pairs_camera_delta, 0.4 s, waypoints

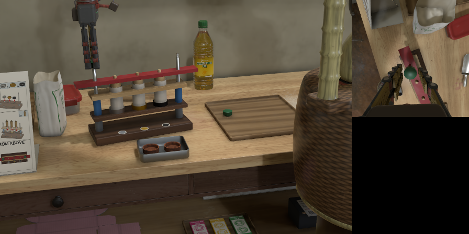R -258 -178 1663, 4 92 38, -4 -38 92, 42. Camera 742, -3 -92 -39

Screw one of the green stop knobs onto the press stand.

position x=+0 y=+1 z=+0 rotation rx=-1.9 ry=-51.4 rz=-21.1
